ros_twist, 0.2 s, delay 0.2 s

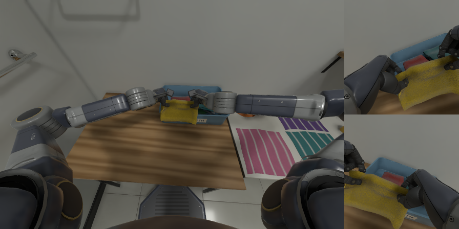R 518 -101 172, 17 34 -92, 98 -11 14, 0, tips 13 38 123, 16 61 125, 7 45 63, -10 43 56, -22 42 51. L 527 27 171, 13 -36 -92, -99 1 -15, 1, tips 20 -37 123, 16 -60 124, 7 -45 63, -10 -43 56, -22 -42 51. Base. Head 0 52. Camera 109 0 615, 61 0 -79, 0 -100 0

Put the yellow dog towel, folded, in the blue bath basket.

right_twist: {linear: {x: 0.108, y: -0.006, z: -0.033}, angular: {x: 0.00, y: 0.10, z: 0.04}}
right_gripper: {position: 0.000}
right_thumb: {thumb_x: 0.000, thumb_y: 0.000, thumb_z: 0.000}
right_index: {index_x: 0.000, index_y: 0.000, index_z: 0.000}
right_middle: {middle_x: 0.000, middle_y: 0.000, middle_z: 0.000}
right_ring: {ring_x: 0.000, ring_y: 0.000, ring_z: 0.000}
right_little: {little_x: 0.000, little_y: 0.000, little_z: 0.000}
left_twist: {linear: {x: 0.104, y: -0.005, z: -0.031}, angular: {x: 0.00, y: 0.08, z: -0.05}}
left_gripper: {position: 0.000}
left_thumb: {thumb_x: 0.000, thumb_y: 0.000, thumb_z: 0.000}
left_index: {index_x: 0.000, index_y: 0.000, index_z: 0.000}
left_middle: {middle_x: 0.000, middle_y: 0.000, middle_z: 0.000}
left_ring: {ring_x: 0.000, ring_y: 0.000, ring_z: 0.000}
left_little: {little_x: 0.000, little_y: 0.000, little_z: 0.000}
cmd_vel: {linear: {x: 0.000, y: 0.000}, angular: {z: 0.00}}
head: {pan: 0.00, tilt: 0.00}
